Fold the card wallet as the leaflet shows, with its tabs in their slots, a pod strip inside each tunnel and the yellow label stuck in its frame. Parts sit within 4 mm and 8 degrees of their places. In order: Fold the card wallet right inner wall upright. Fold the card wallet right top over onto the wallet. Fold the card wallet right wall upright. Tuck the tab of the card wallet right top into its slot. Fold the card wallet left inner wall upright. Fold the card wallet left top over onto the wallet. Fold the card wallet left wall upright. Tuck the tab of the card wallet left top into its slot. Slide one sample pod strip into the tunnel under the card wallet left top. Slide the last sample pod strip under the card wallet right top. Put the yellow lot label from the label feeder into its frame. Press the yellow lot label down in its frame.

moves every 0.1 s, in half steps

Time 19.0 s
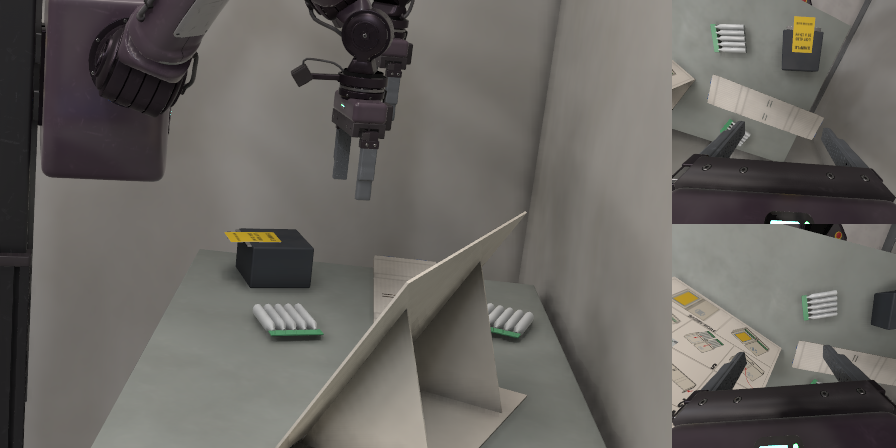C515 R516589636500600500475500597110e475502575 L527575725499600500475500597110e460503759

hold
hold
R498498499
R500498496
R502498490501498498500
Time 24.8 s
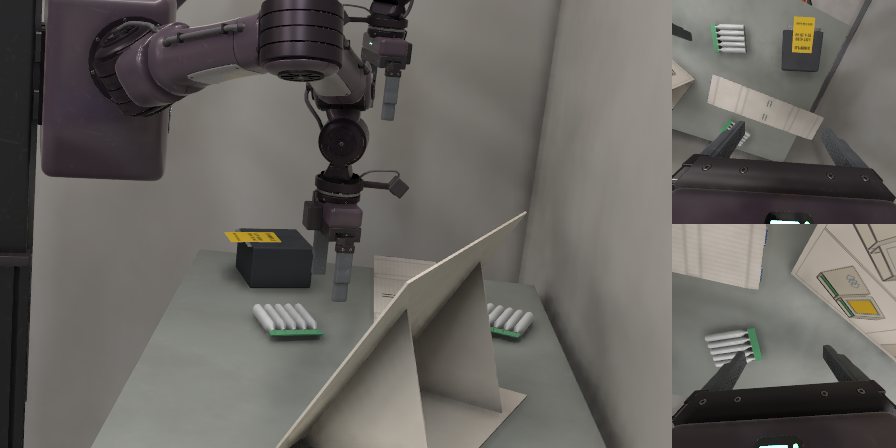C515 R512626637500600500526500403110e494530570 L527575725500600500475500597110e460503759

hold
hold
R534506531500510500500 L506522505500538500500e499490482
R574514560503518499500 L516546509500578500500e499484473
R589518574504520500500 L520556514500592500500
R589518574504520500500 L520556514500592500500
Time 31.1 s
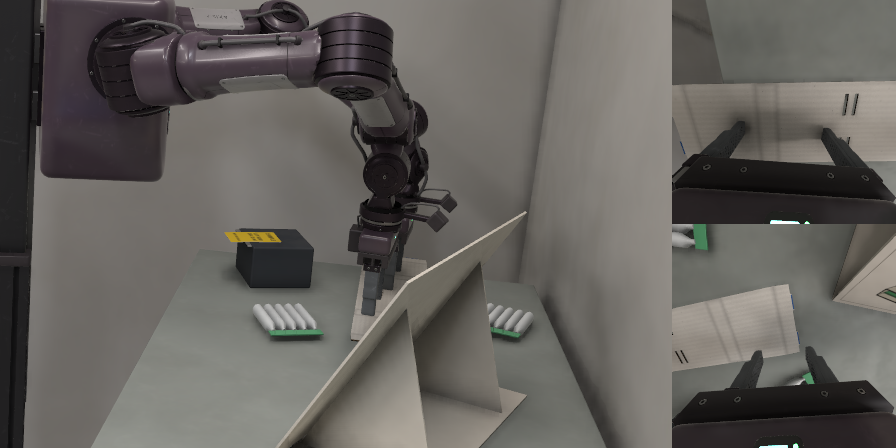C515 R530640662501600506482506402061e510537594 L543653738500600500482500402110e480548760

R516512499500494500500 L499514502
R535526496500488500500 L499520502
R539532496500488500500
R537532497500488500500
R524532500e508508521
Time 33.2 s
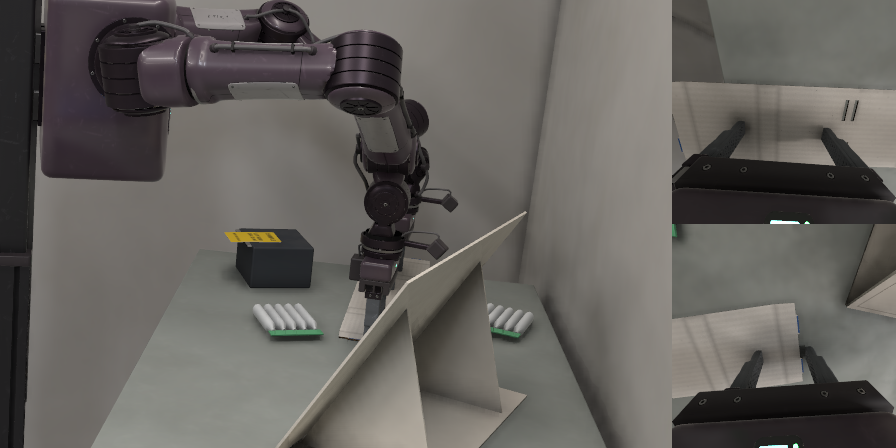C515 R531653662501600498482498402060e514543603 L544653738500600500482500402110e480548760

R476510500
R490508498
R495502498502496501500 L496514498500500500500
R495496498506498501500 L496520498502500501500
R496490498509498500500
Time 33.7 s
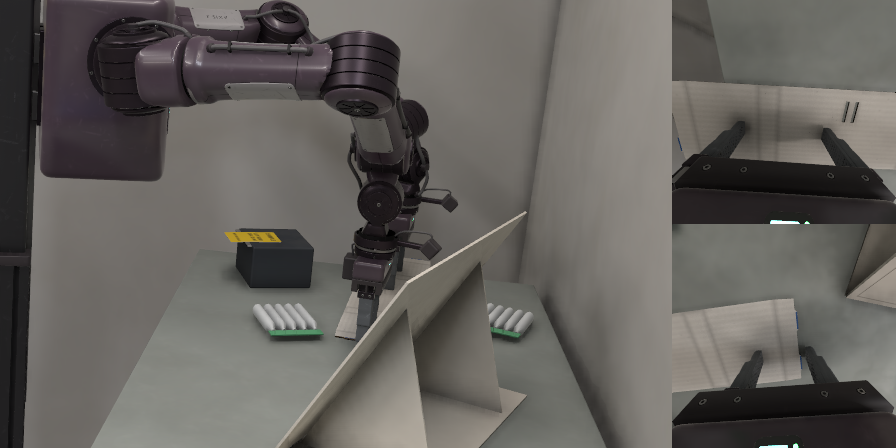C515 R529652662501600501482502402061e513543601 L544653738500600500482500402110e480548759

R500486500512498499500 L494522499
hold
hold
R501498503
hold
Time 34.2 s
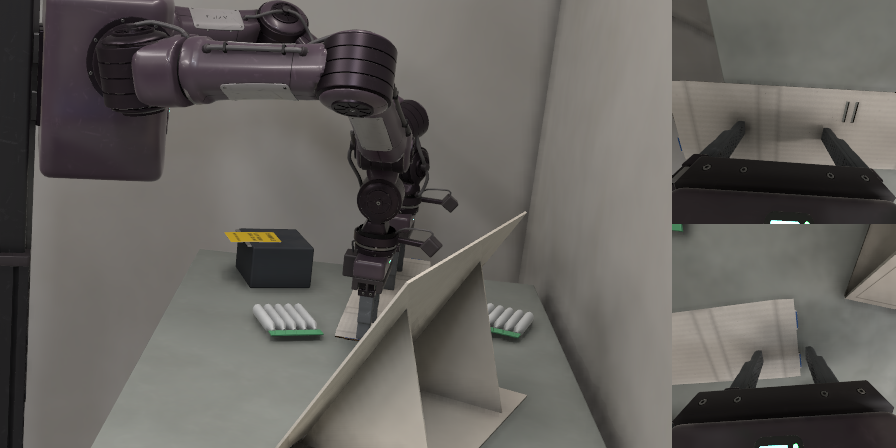C515 R529650662501600506482506402061e512543597 L544653738500600500482500402110e480548759

hold
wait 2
R509504500500496500500
R518510499500494500500
R515514500500496500500
R505514504
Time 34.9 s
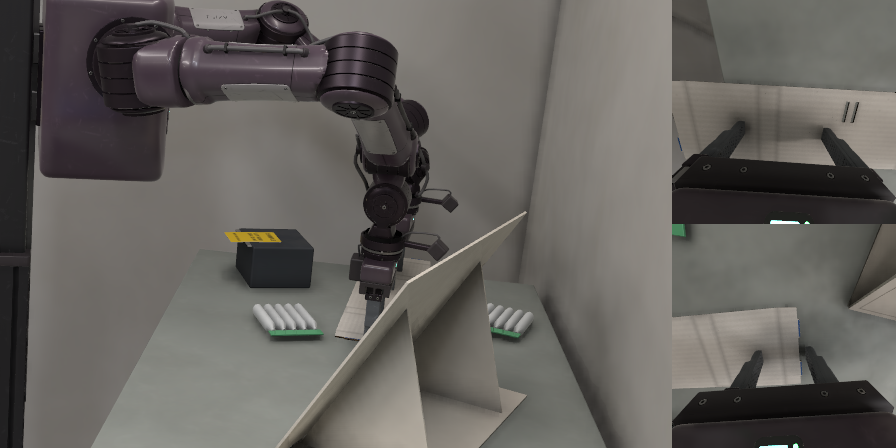C515 R532652662501600506485506401061e513544598 L544653738500600500482500402110e481548759

R502508510
R501502516
R503502521
R502502519
R502500514
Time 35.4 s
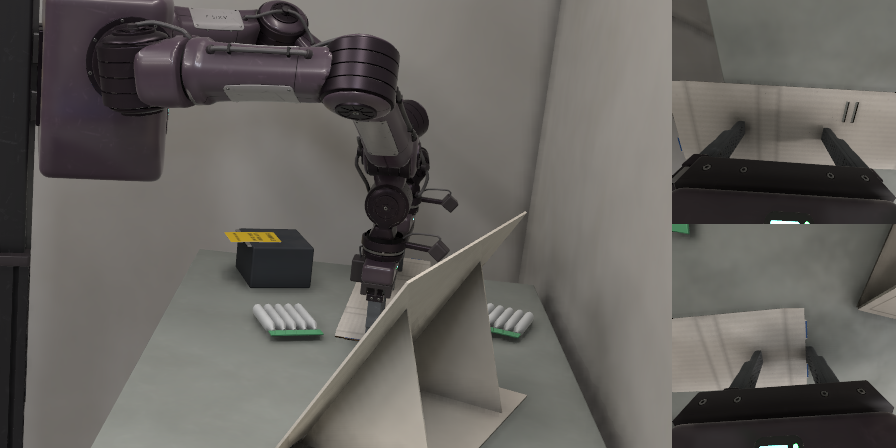C515 R532653664501600504485504401062e514544601 L544653738500600500482500402110e481548759

R500494513
R500486513
R500476513
R501468516e497478501
R502464519e497478501
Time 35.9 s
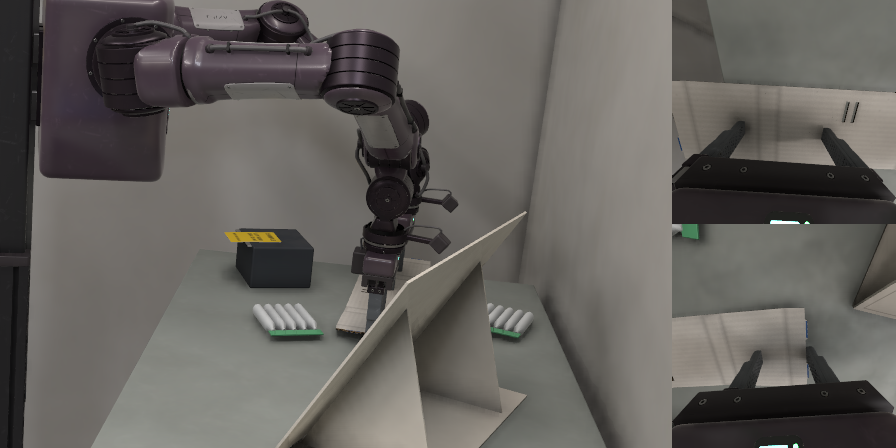C515 R532649664501600504485504401062e513542601 L544653738500600500482500402110e481548759

R503460521e497482501
R504456526
R505454533
R505450542
R507448556
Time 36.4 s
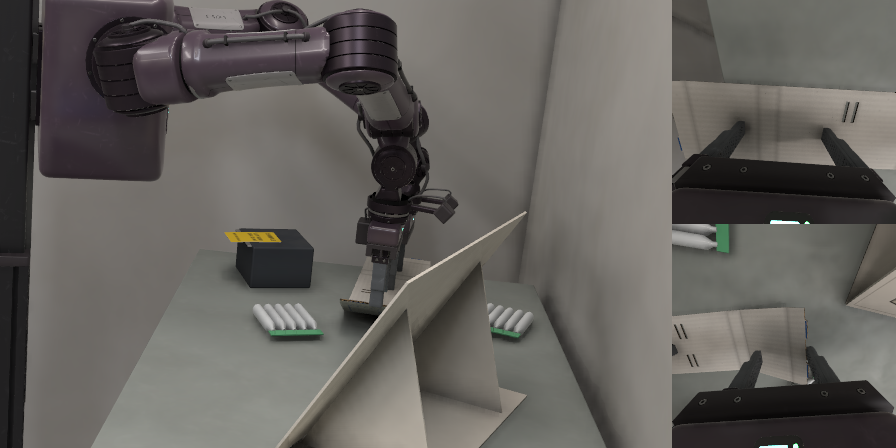C515 R533637668500600503485503401063e513536603 L544653738500600500482500402110e481548759

R506452558507498499462
R502476521519498498500
R496500474531498494500
R492512446536500494500
R493514444535500496500e447528375
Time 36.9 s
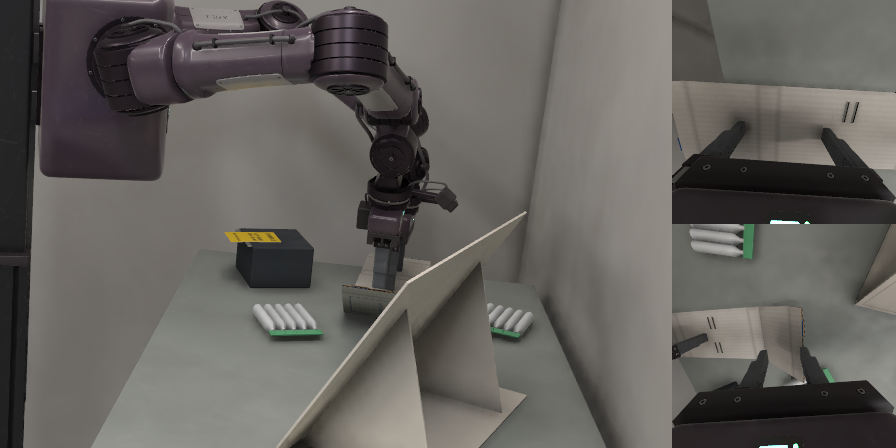C515 R533632668503598521487521403038e508537588 L544653738500600500482500402110e481548759

R492522455535500496500
R493532466536500494500
R495542473535500496500 L496522500503500499500
R498546481535500496500
R499550488535500496500
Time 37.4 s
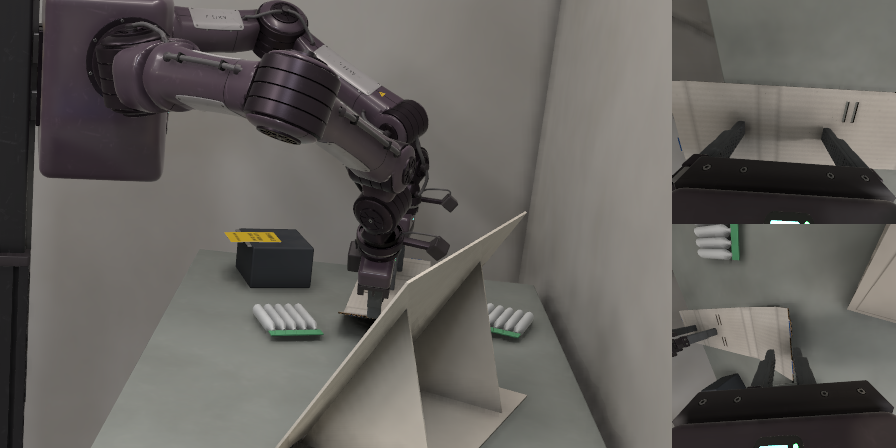C515 R531641659507585552488552416025e492549565 L544653738501600500482500402110e480548760

R500550496530500496500
R501530512517500497500e493530497
R505506528
R504494535
R504492530495502502500
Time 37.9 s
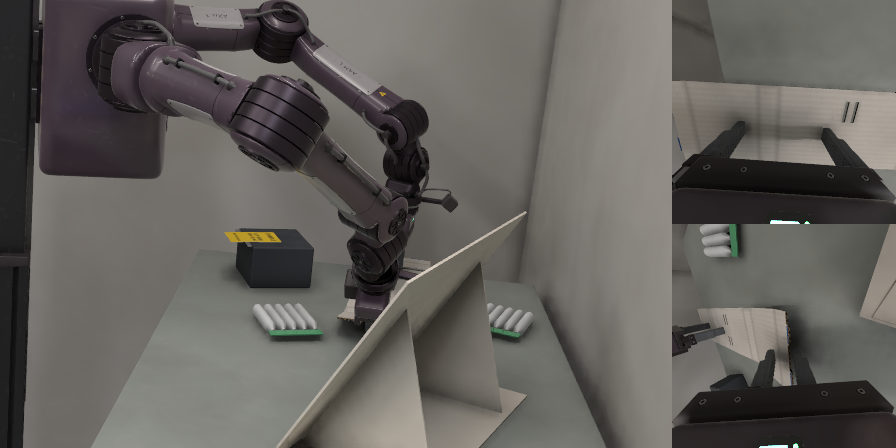C515 R532647662509577563490564424025e491555563 L544653738501600500482500402110e481548759

R503494523488502503500
R502498519481500502500
R501504512474500504500
R500506504467500505500
R501506503465500504500e546472563
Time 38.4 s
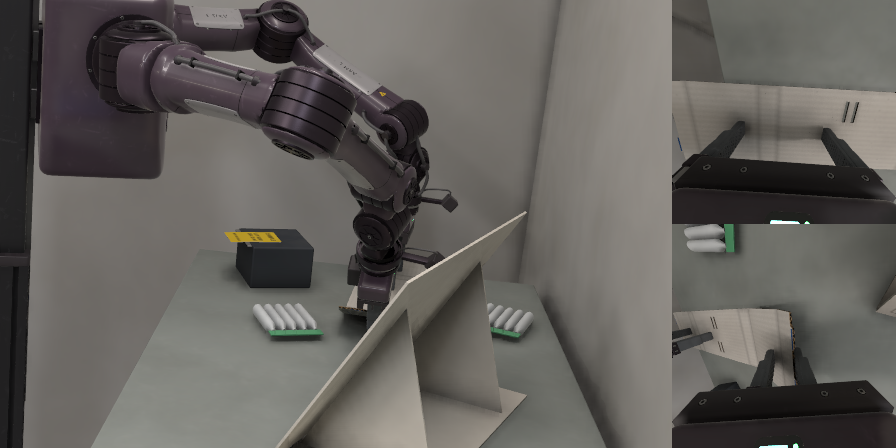C515 R532647665507588547487547413027e500552572 L544653738501600500482500402110e481548759

R501508503463500505500
R500510500462500507497
R501512503463500505500
R501514503463500505500
R500512504462500507500
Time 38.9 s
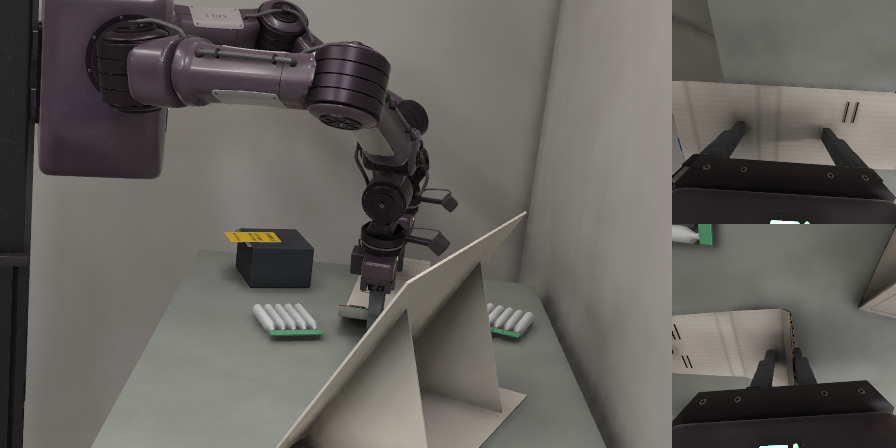C515 R532649665502599515486515402026e511546592 L544653738501600500482500402110e481548759

R501512507462500507500
R500512509463500505500
R500512509463500505500e514494619
R500508509470500504500e506494597
R500504509e501500551
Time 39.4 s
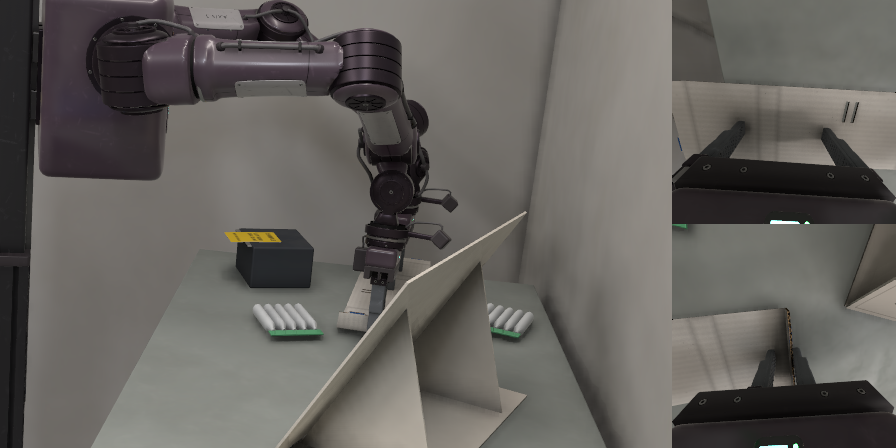C515 R533651665498598481486481403024e516544618 L544653738501600500482500402110e481548759

hold
hold
R500500500500500500500 L500500500500500500500
hold
hold
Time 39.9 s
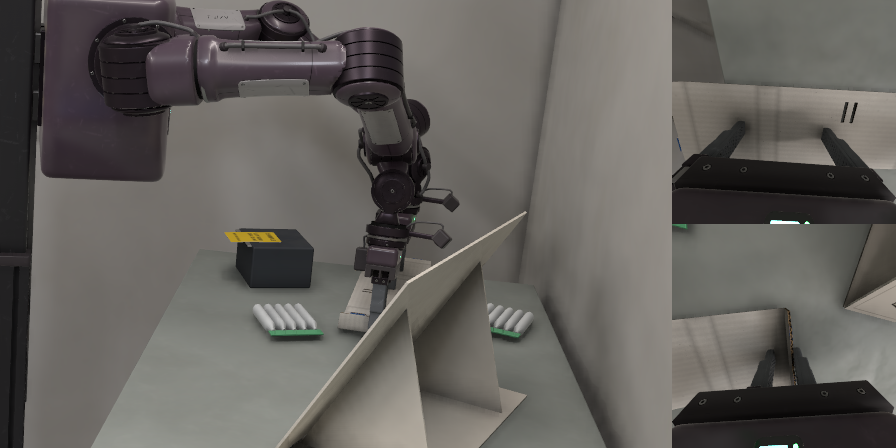C515 R533651665497598480486480403025e516543619 L544653738500600500482500402109e480548759

hold
hold
hold
hold
R497502503496500500500 L493514497502500501500
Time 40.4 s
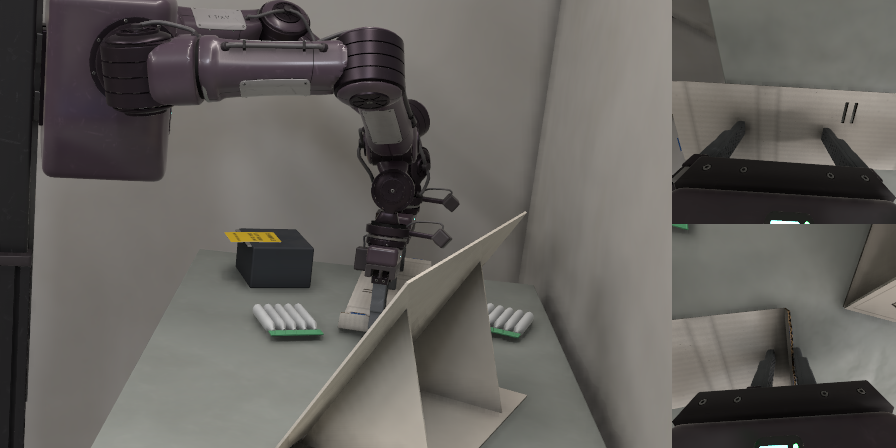C515 R533651665498598480486480403025e516543619 L544653738501600500482500402110e480548760

R495504506490500502500 L491524496
R495506511480500506500 L491526496502502501500
R496508514471500506500e486510612
R498504519472498505500
R500502524481498502500
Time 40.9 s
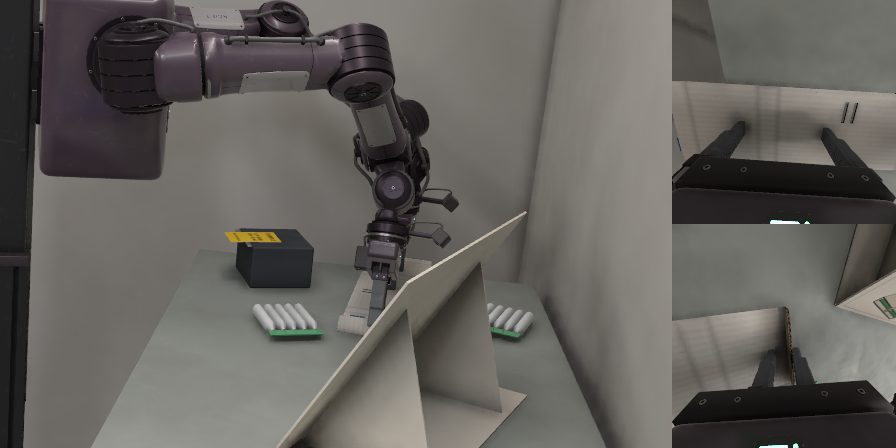C515 R533651666495591459486459410023e513544638 L544653738501600500482500402109e481548759

R501506527504500502500
R501512527525498498500 L492526494
R502516525539498496500
R502520521542500495500
R500522515537500495500
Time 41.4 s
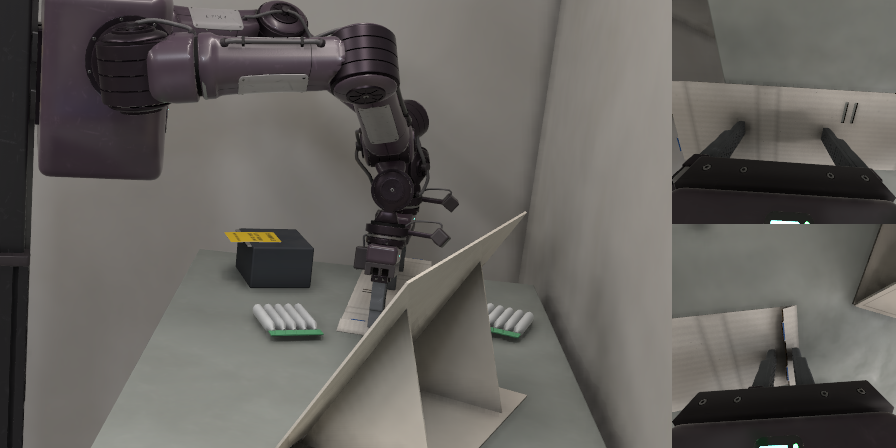C515 R533652669498598480486480403022e515543627 L544653738501600500482500402109e481548759

R499522511530500496500
R498518508518500499503
R498516508509500500500
hold
hold
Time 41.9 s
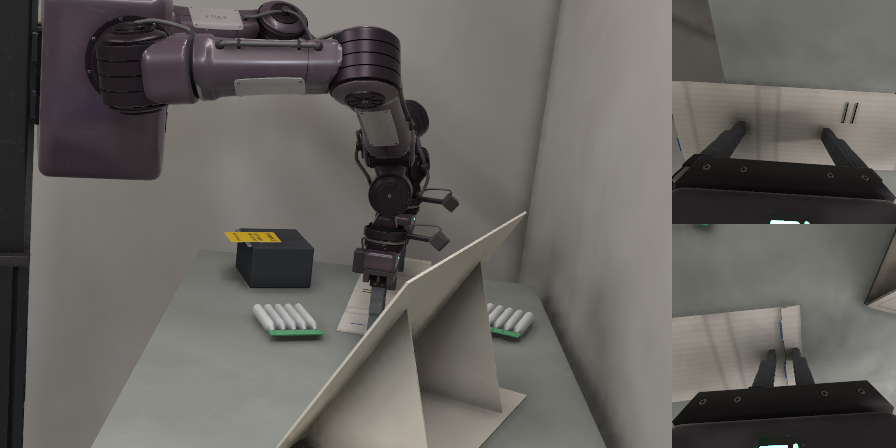C515 R533652670499600491485491402023e516543617 L544653738501600500482500402109e481549759

hold
hold
hold
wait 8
R499514506
R498506504
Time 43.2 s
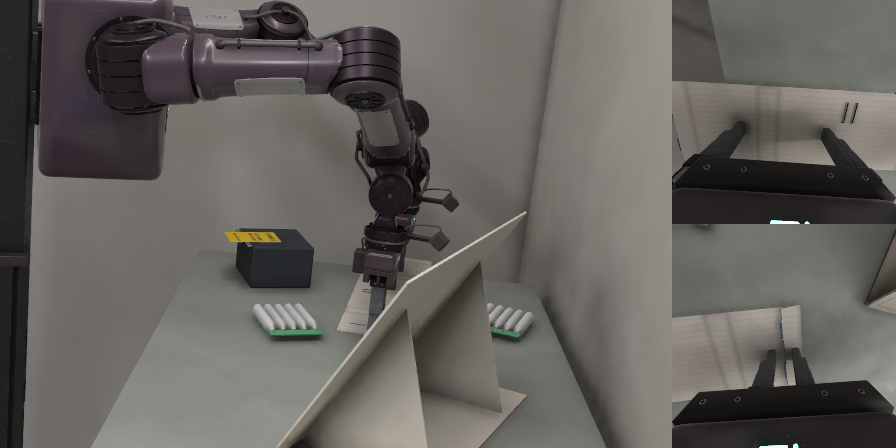C515 R533652670499600491485491402023e516543617 L544653738501600500482500402109e481549759

R497496501
R496480494506500501500
R496464485513500500500
R497454477519500498500
R497450472523500497500
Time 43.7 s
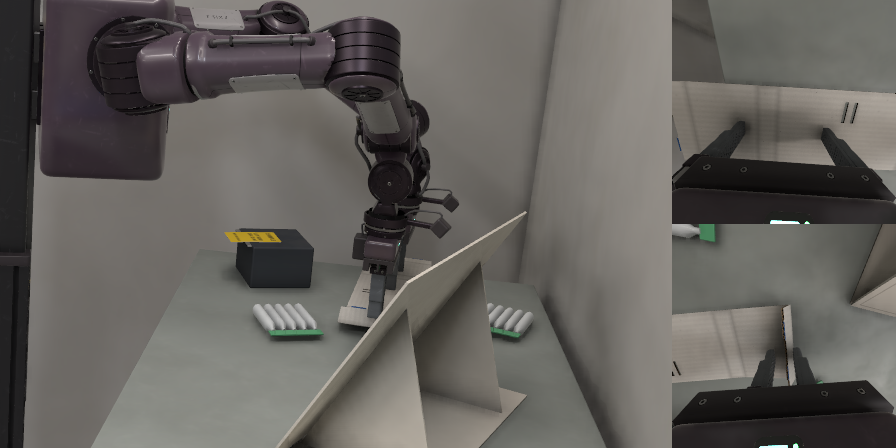C515 R532644666500600501486502401025e514539606 L544653738501600500482500402109e481548759

R497446468528500497500
R495446467528500497500
R496466480517500497500
hold
hold
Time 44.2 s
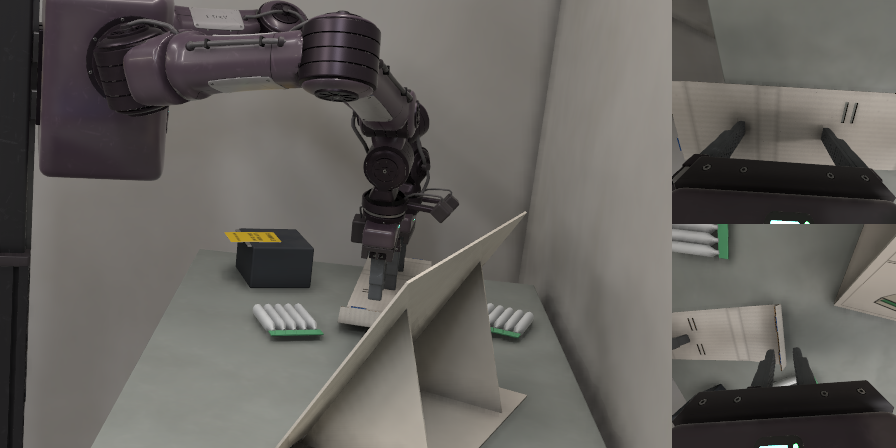C515 R531635661503598517486518403025e506537585 L544653738501600500482500402109e481548759

R502502501499500502500
hold
hold
hold
hold
R501522478498500499500
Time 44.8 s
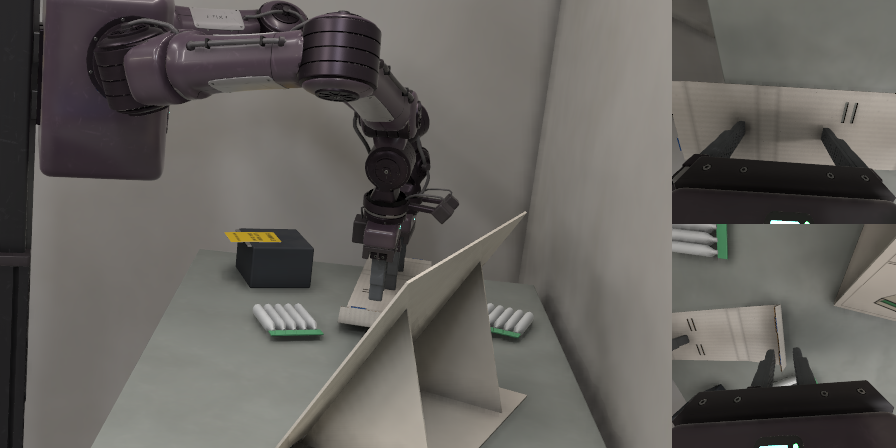C515 R532635661502599517486517403025e506537585 L544653738501600500482500402109e481548759

R503546460496500500500
R503558469
R502558490497500501500
R500552504
R500540513
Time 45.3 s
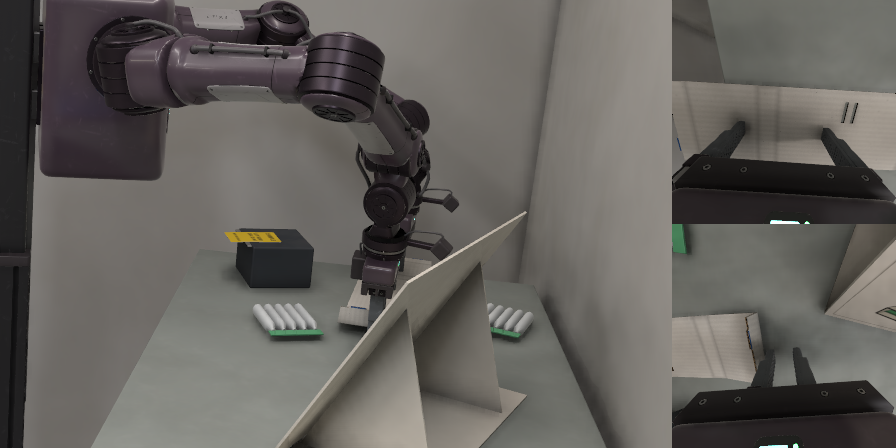C515 R532649655502599514486514402025e507543585 L544653738501600500482500402109e481548759

R502512519503500499500
R504482526508502497500e500490504
R505460528512502497500
R506448536514500498527
R509446548514498498500
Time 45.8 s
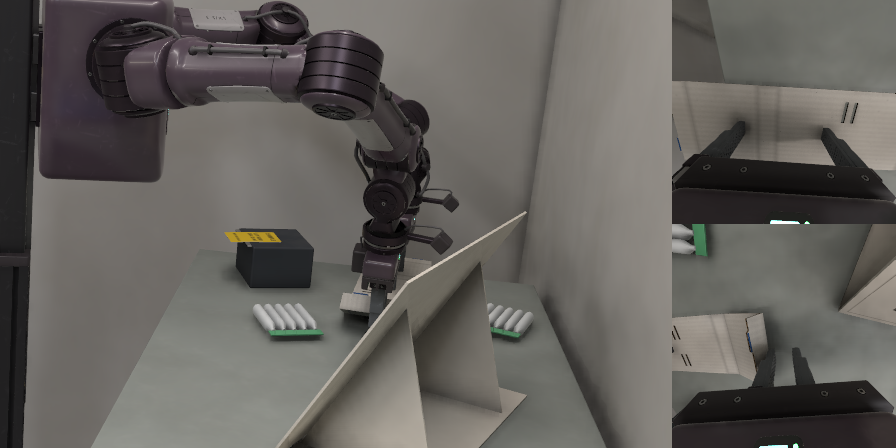C515 R533644660503598521485521403023e507542585 L544653738501600500482500402109e481549759

R510454560514500498540
R511472571507500499540
R510492570497500501540
R509508568491500500527
R507524561487500500500
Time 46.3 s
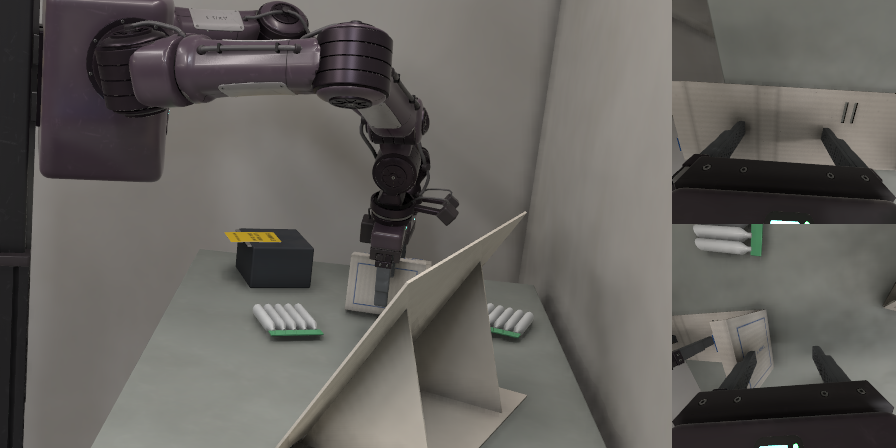C515 R536638677503597523486523404085e511540596 L544653738501600500482500402109e481549759

R506538553486500502500
R505546542488500503500
R503546528491500500500e510516564
R500536513496500500500e505512542
R497502488497500501500
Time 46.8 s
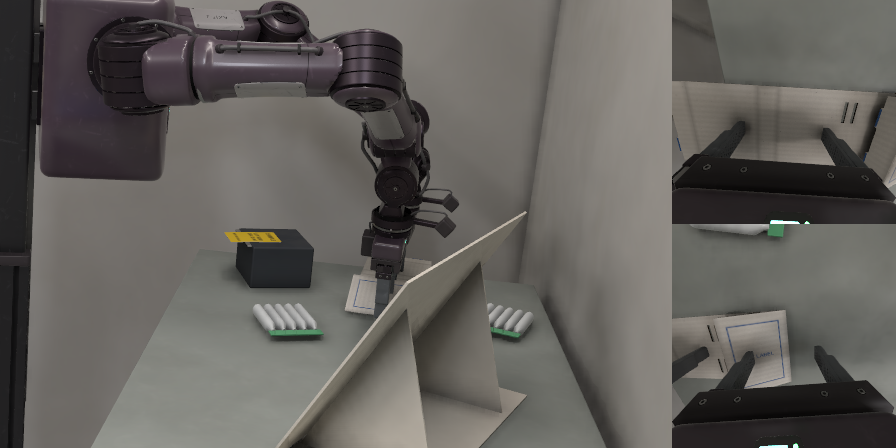C515 R537649687502599514485514402086e516544614 L544653738501600500482500402109e481548759

R495474463497500501500
R495470449493500501500
R494484447488500501500
R494510455486500502500
R496534465486500502500
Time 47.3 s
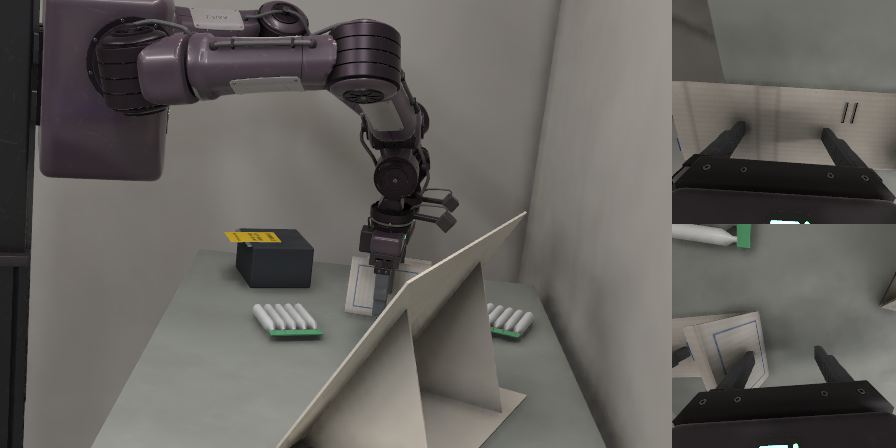C515 R535645675501600507485507401085e514540608 L544653738501600500482500402109e481548759

R497546477486500502500
R498544486488500501500
R498528499493500501500
R500510509
R501500516
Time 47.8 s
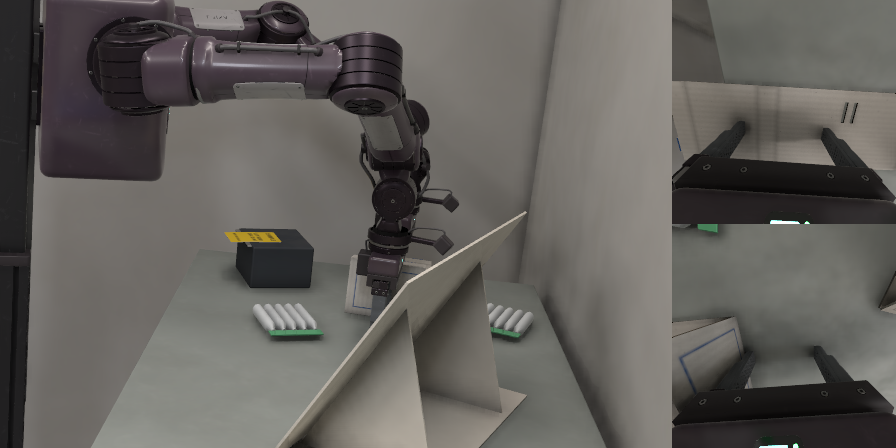C515 R535653672500600498485498401085e516545613 L544653738501600500482500402109e481548759

R502500519
R503498517
R503494517
R503490517
R502486519505500498500
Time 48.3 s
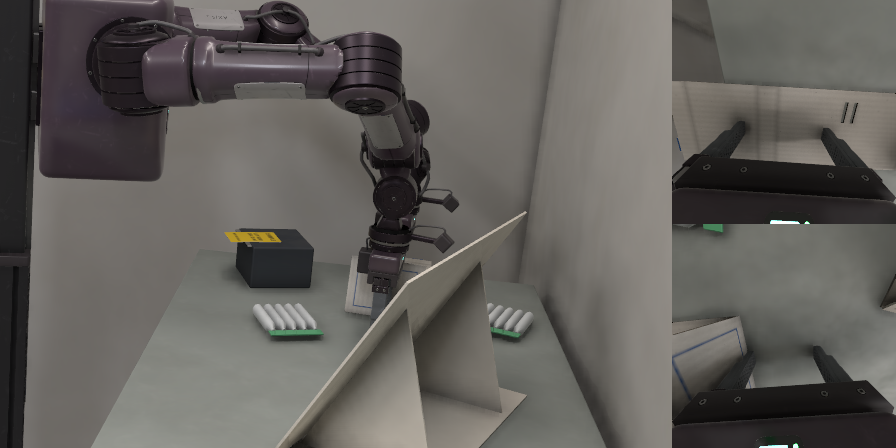C515 R535653673499600497485497401083e516545615 L544653738501600500482500402109e481548759

R503486521
R503484523
R504484524
R504484526
R504486530
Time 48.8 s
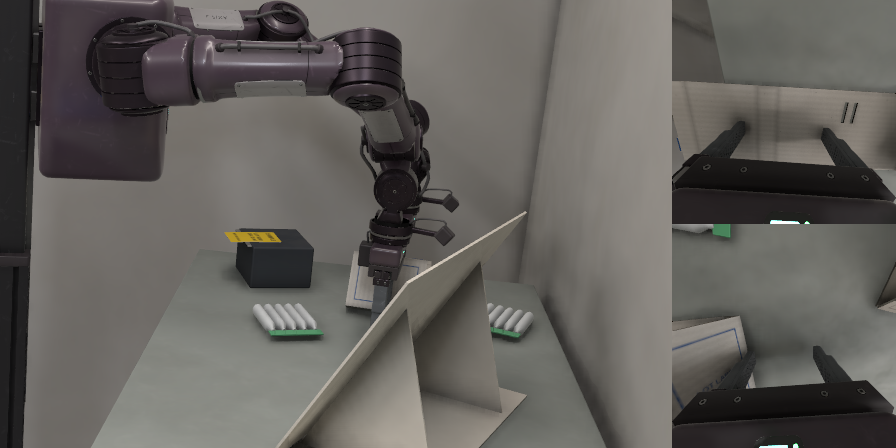C515 R535650674500600497485497401083e516543616 L544653738501600500482500402109e481549759

R506486531510500498478
R506478540521500497500
R507472547533500495500
R506476545540500494500
R507490538540500494500
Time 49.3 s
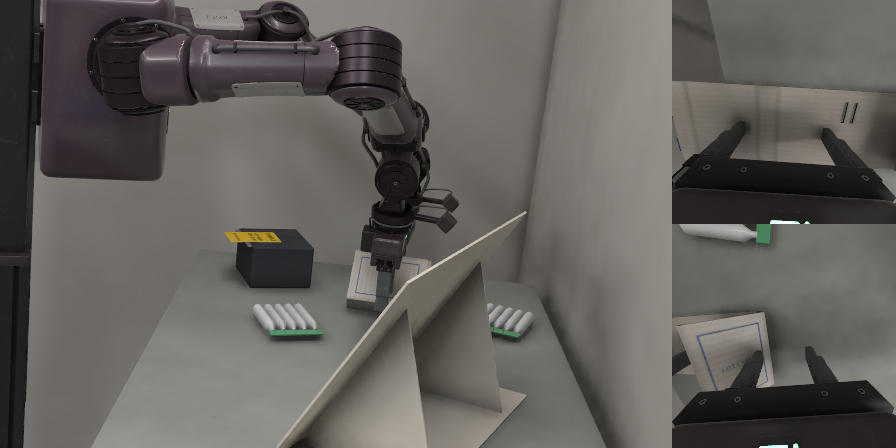C515 R536644683503598517486517403060e515543607 L544653738501600500482500402109e481548759

R505504537537500495500e492522450
R505512537536500494500
R505512537528500495500
R506508536517500497500
R506504531504500500500
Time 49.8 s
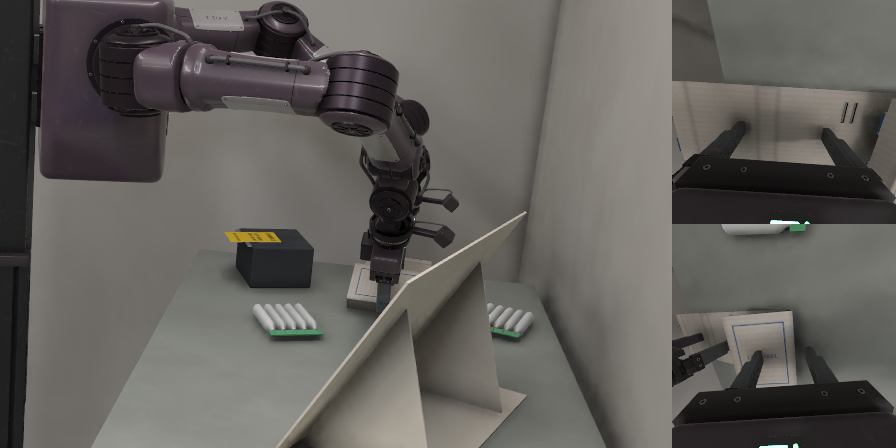C515 R538646693507590543487544411060e513550599 L544653738501600500482500402109e481549759

R504500526495500502500
R502500519483500503500
R502500514477500503500
R502498510484500501500
hold
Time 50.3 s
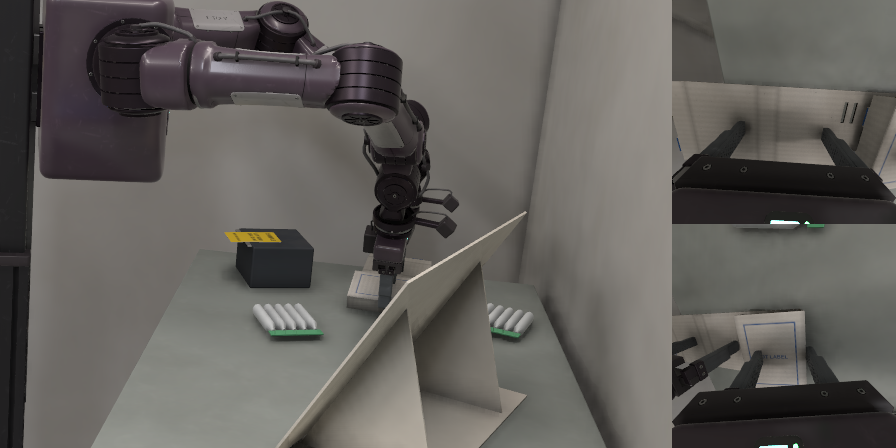C515 R538647697505595532486532406061e515548611 L544653738501600500482500402109e481549759

hold
hold
hold
hold
hold
R500500504496500500500
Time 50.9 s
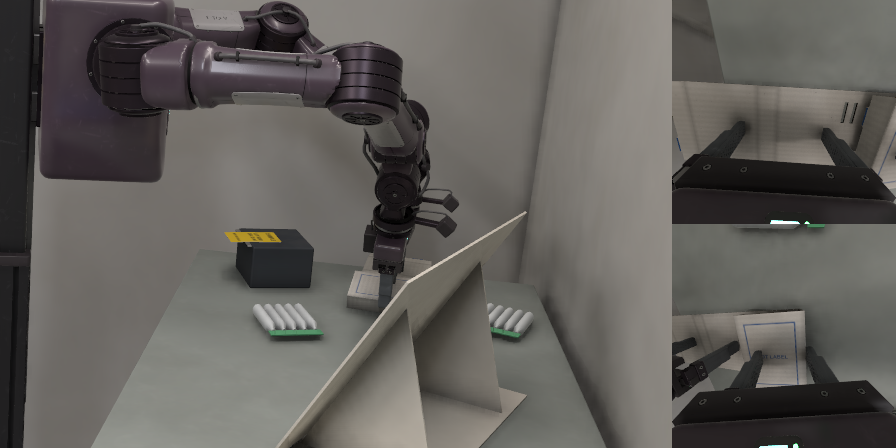C515 R538647697505595531486532406061e515548611 L544653738501600500482500402109e481549759

R500500509493502501500
R501500512490500502500
R500500513490500502500
R500500513491500500500
R500500513493500501500
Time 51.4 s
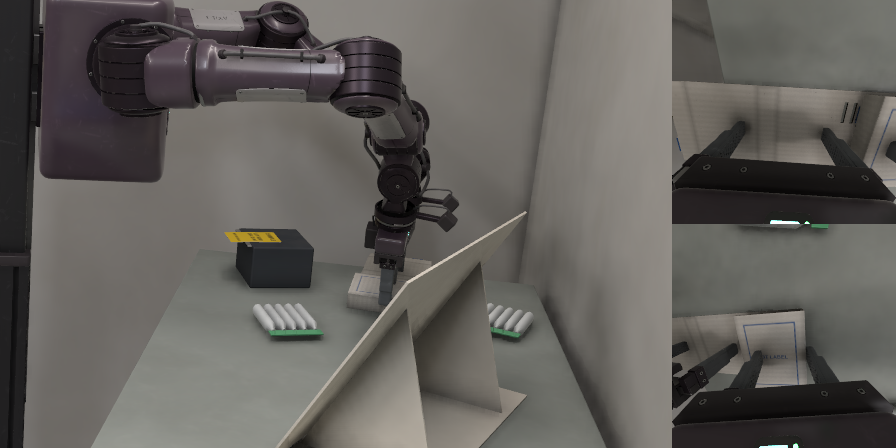C515 R539647699503597522485522404062e516547619 L544653738501600500482500402109e481549759

R501500512496500500500
hold
R499498506
hold
hold
R500500504
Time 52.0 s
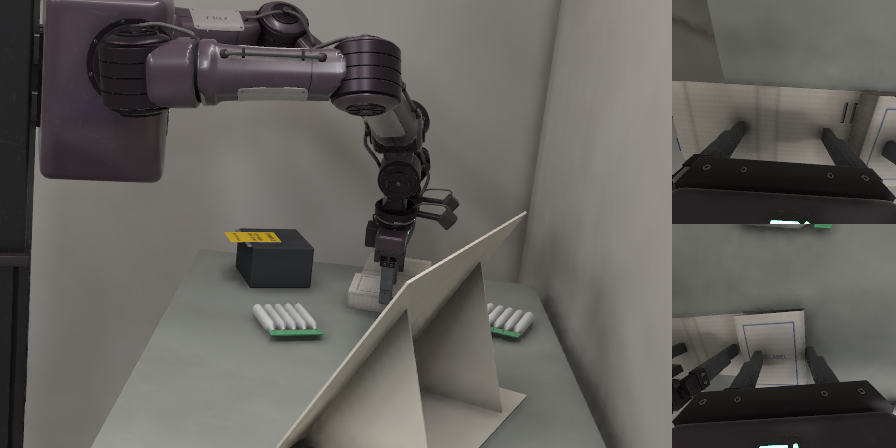C515 R539647699503598520485520403062e516546621 L544653738501600500482500402109e481549759

R498500504500500500500
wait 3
R499500502
hold
R499500502499500502500
hold
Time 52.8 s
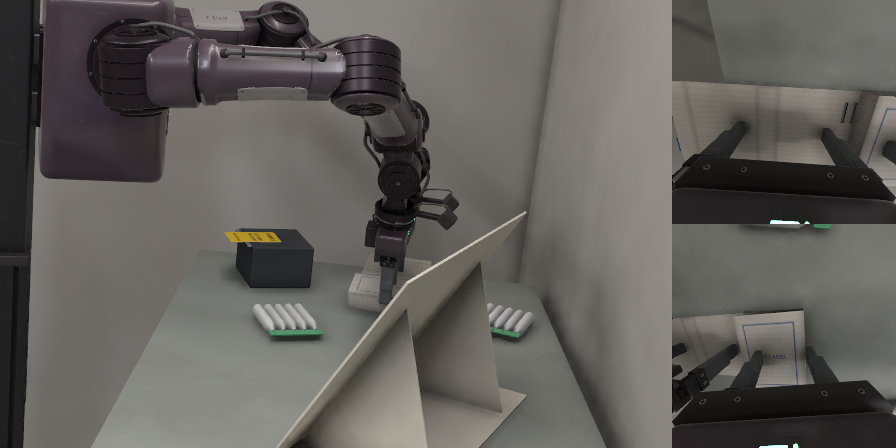C515 R539647699503598519485520403061e516546622 L544653738501600500482500402109e481549759

R499500502
hold
hold
R499500502497500501500
R499502502493500501500
R499502502491498500500
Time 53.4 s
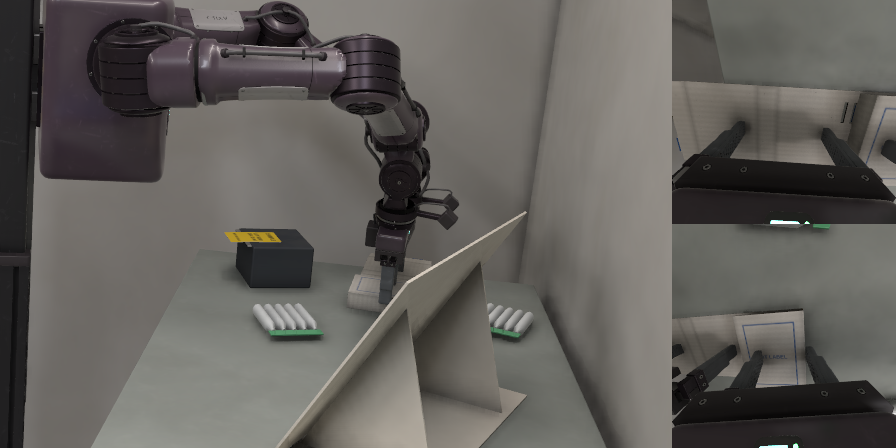C515 R539647699502599517485517403061e516546624 L544653738501600500482500402109e481549759

R499502502493498501500
R499500502496500500500
hold
hold
R499502502
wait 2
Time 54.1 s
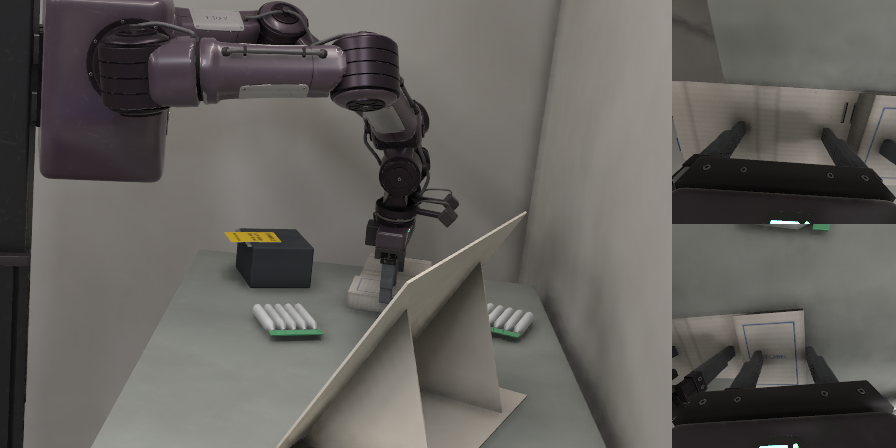C515 R539647699502599513485513402061e515546627 L544653738501600500482500402109e481549759

R497508497502500501500 L495520498504496502500
R495514491504500500500 L496516498504494502500
R495514491 L496514498502494501500
R496514489 L497514497
R497512483497498501500 L495514491503492499500
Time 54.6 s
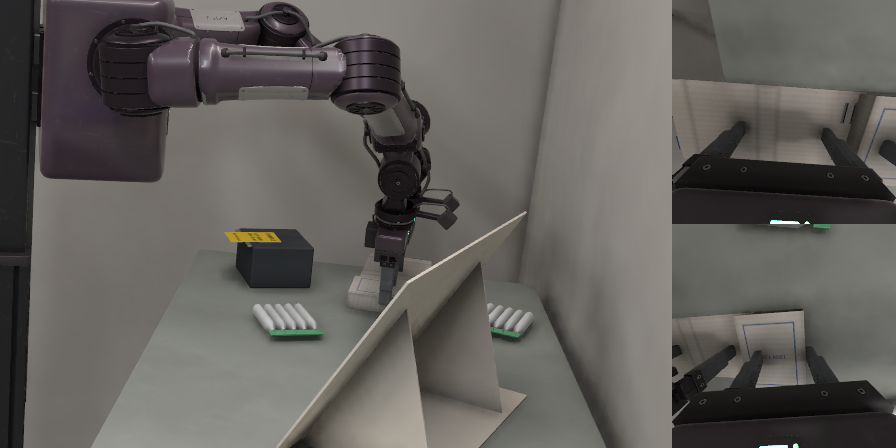C515 R539647699503598517486517403062e516546623 L544653738500600500484500401109e481549759

R499512473497494501500 L495514482503490499500
R501512459495490502500 L492514470503488499500
R504512449495488502500 L489514457503486499500
R506512443495488502500 L485516451504484502500
R508512440496486500500e498488475 L483516446504484502500
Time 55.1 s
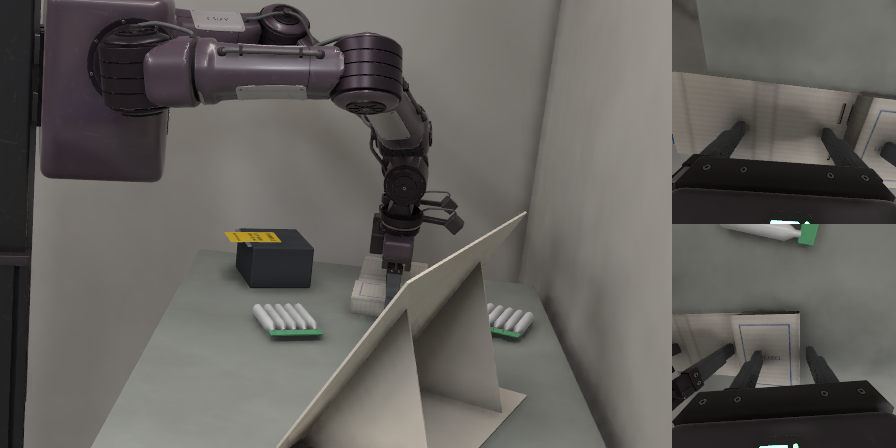C515 R540647691501598518495518402062e516545616 L543653731500600500492500400109e481549758

R498500504500502500500e500500509 L502500501500500500500
Re503512523 L501500503500500500500
hold
hold
hold
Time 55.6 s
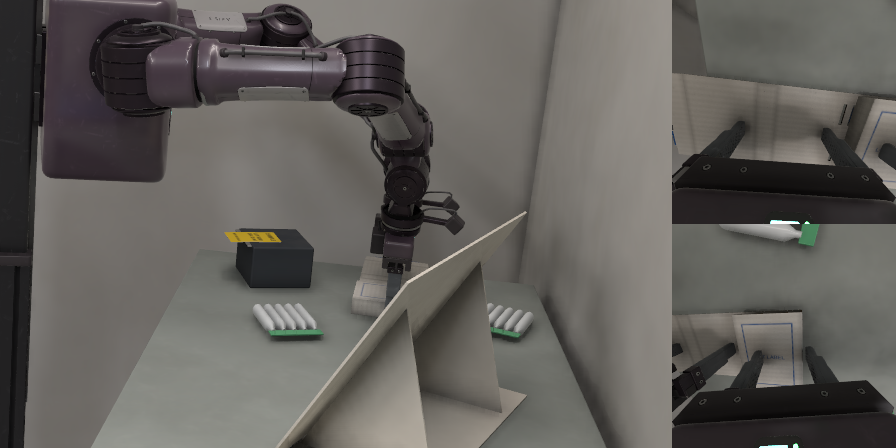C515 R540647692501598518493518402061e516545616 L543653731500600500492500400110e481549758

R495506498496502500500 L496480505
R494510499494506499500 L498460508503502499460
R494512499 L500460509501504498460
R495512498497500501500 L501476507500502500460
R497510483497494501500 L500488509499498502500
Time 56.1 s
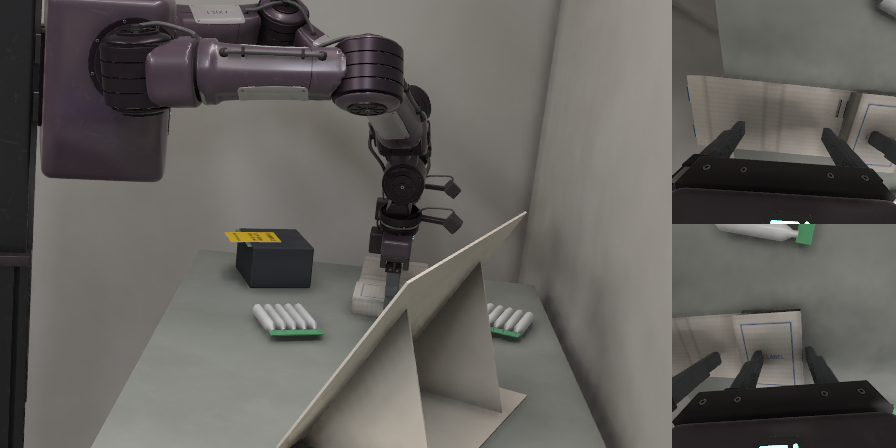C515 R540647692502599516491517402061e516545618 L544646733501600501491501400106e480545759

R500510467497490501500 L500492509497498501500
R503510455497488503500 L500494509497498501461
R505510452497488503500 L501496507498498499500
R505510452496488500500 L501498507498498499500
R506510454496488500500 L501496507497498501500
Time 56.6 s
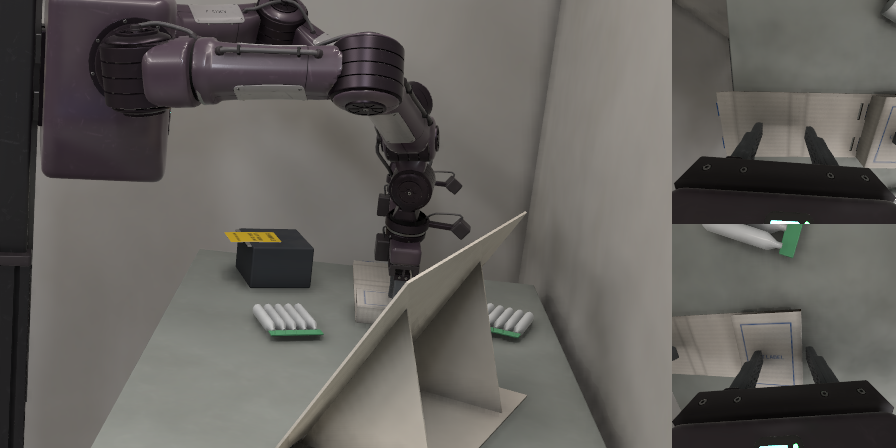C515 R542648683500599517502517401061e515544610 L544645736500600498493498400060e479544761

R506510454496488500500 L499496506497496501500
R504510453496490500500 L499496506
R505510452496490500500 L500496509498498499500
R505508452496488500500e496492485 L500496509498498499500
R505508452496488500500e496492489 L501496507497498501500
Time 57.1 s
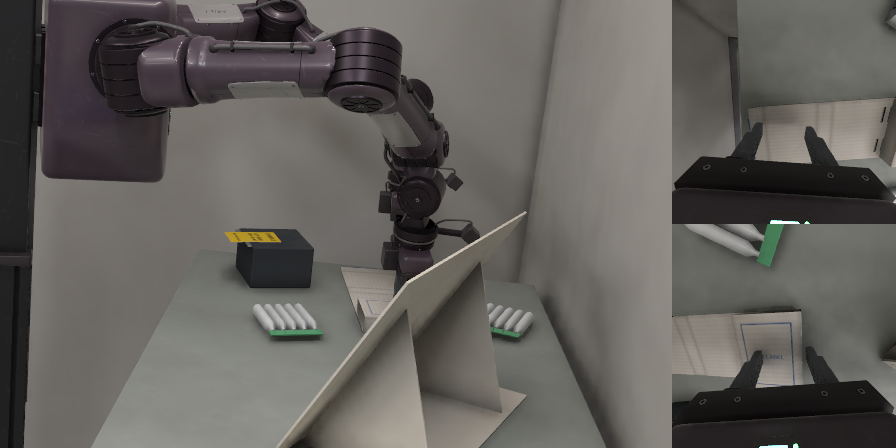C515 R544647672499599517513517402061e514542603 L545644738500600496496496400060e479545762

R506510454496488500500 L501496507497498501500
R506510454497488501500e497508483 L500496509498498499500
R503508455496488500500e497514479 L498498508498496499500
R501508470e500516491 L498498504498498499500
R497508488e503510503
